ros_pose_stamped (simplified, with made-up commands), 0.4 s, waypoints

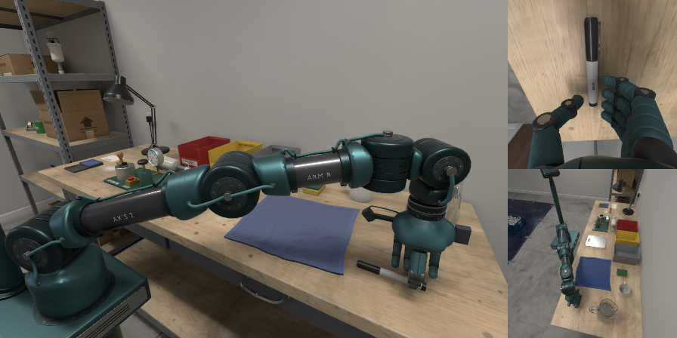R 377 -722 35, 3 -6 -100, 100 0 3, 28, tips 0 -24 143, 35 23 146, 12 23 146, -12 23 146, -35 23 146. Camera -130 -651 423, 79 50 -35, 53 -85 -2
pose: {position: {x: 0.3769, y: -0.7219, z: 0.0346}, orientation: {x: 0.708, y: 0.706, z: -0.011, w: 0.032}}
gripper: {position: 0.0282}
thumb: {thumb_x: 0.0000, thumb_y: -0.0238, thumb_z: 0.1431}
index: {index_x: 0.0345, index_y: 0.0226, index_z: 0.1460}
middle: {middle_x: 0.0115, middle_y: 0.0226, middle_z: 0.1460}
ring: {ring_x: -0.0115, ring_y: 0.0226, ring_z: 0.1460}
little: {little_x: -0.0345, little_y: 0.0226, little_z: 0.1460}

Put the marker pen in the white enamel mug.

pose: {position: {x: 0.3776, y: -0.7213, z: 0.0171}, orientation: {x: 0.707, y: 0.706, z: -0.009, w: 0.028}}
gripper: {position: 0.0306}
thumb: {thumb_x: 0.0000, thumb_y: -0.0253, thumb_z: 0.1441}
index: {index_x: 0.0345, index_y: 0.0226, index_z: 0.1467}
middle: {middle_x: 0.0115, middle_y: 0.0226, middle_z: 0.1467}
ring: {ring_x: -0.0115, ring_y: 0.0226, ring_z: 0.1467}
little: {little_x: -0.0345, little_y: 0.0226, little_z: 0.1467}
